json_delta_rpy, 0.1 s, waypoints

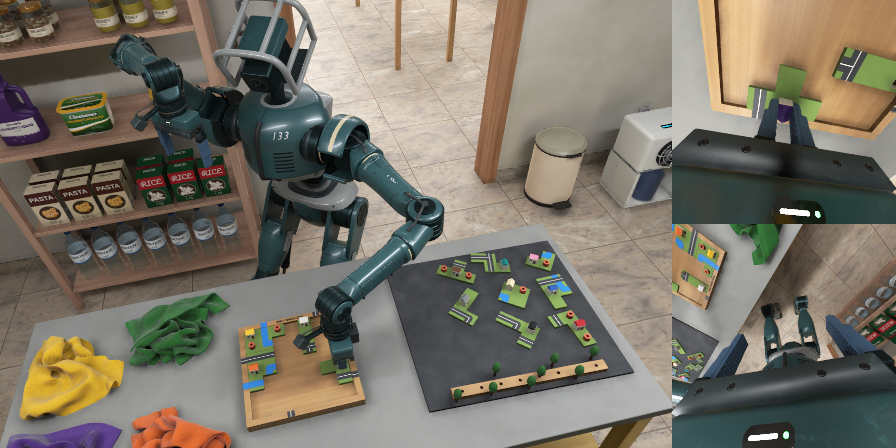R 350 -42 405, 0 0 -100, 0 -100 0, 110. L 485 424 45, 0 0 -100, -75 -66 0, 17. Base. Camera 1008 798 1090, -60 -40 -69, -49 87 -8

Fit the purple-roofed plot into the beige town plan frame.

{"right": {"position": {"x": 0.1, "y": 0.0, "z": 0.4}}, "left": {"position": {"x": -0.5, "y": 1.3, "z": -3.0}, "rotation": {"roll": 0.0, "pitch": 0.0, "yaw": 0.6}, "grip": 0.00}, "base": {"forward": -0.2, "left": 0.0, "turn_left": 0.1}}
